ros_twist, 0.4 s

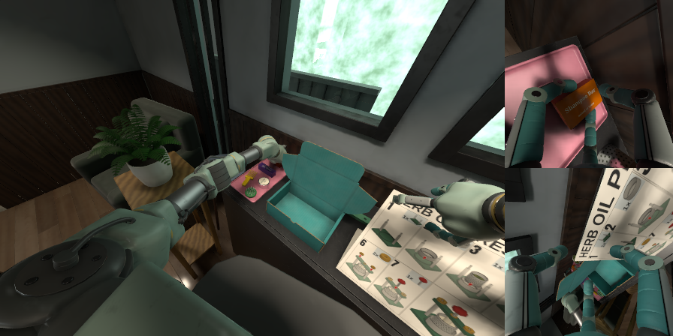R 469 -199 291, 64 9 -77, -73 40 -55, 72, tips 0 -44 146, 38 22 147, -39 22 147. L 797 221 32, 69 -10 -72, 71 -11 69, 44, tips 0 26 144, 29 -13 146, -30 -13 146. Base. Head 27 42. Camera 101 38 607, 65 34 -68, 46 -89 0

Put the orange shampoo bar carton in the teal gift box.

right_twist: {linear: {x: 0.000, y: 0.000, z: 0.000}, angular: {x: 0.00, y: 0.00, z: 0.00}}
right_gripper: {position: 0.072}
right_thumb: {thumb_x: 0.000, thumb_y: 0.000, thumb_z: 0.000}
right_index: {index_x: 0.000, index_y: 0.000, index_z: 0.000}
right_middle: {middle_x: 0.000, middle_y: 0.000, middle_z: 0.000}
left_twist: {linear: {x: -0.005, y: 0.003, z: 0.003}, angular: {x: 0.00, y: 0.00, z: 0.00}}
left_gripper: {position: 0.029}
left_thumb: {thumb_x: 0.000, thumb_y: 0.000, thumb_z: 0.000}
left_index: {index_x: 0.000, index_y: 0.000, index_z: 0.000}
left_middle: {middle_x: 0.000, middle_y: 0.000, middle_z: 0.000}
cmd_vel: {linear: {x: 0.000, y: 0.000}, angular: {z: 0.000}}
head: {pan: 0.00, tilt: 0.00}
